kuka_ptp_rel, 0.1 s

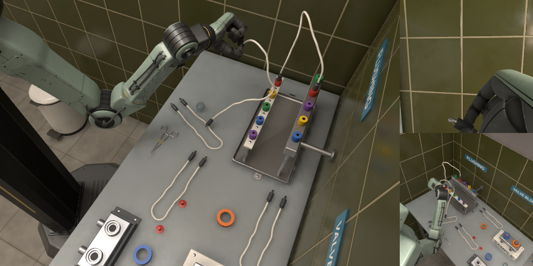R joints -2 23 119 33 -80 -80, 707 136 1143, 80 -2 -60, 15 97 17, 0, tips 23 41 128, 25 67 130, 8 54 76, -14 52 67. Torso joints 678. Base. Camera 521 -584 1770, 4 55 -83, 100 -7 0

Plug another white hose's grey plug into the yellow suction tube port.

PTP_REL {A1 0.77, A2 -0.66, A3 -3.13, A4 1.61, A5 5.32, A6 -6.30}
GRIP(0.4)
